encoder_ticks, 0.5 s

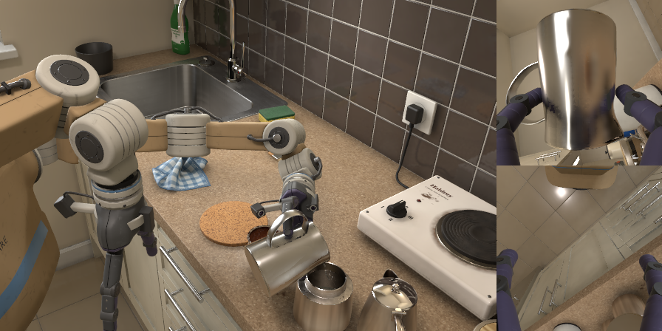R joints 147 -17 -112 64 -84 63 74, 347 -4 185, 0 0 -100, 0 100 0, 126, tips 0 -74 146, 0 74 147. L joints 85 28 -62 39 -63 62 18, 559 130 168, 8 -100 0, 27 3 -96, 74, tips 0 47 146, 0 -43 146. Torso joints 423. Camera 604 -467 699, -17 83 -53, 98 20 1
3718,1850,778,2771,1096,2761,2887,126,0,-74,146,0,74,147,3015,2363,1337,2492,1330,2752,2248,74,0,47,146,0,-43,146,423

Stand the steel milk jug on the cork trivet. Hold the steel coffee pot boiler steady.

3718,1850,778,2771,1096,2761,2887,126,0,-74,146,0,74,147,3026,2412,1361,2641,1330,2606,2162,59,0,11,138,0,6,129,423
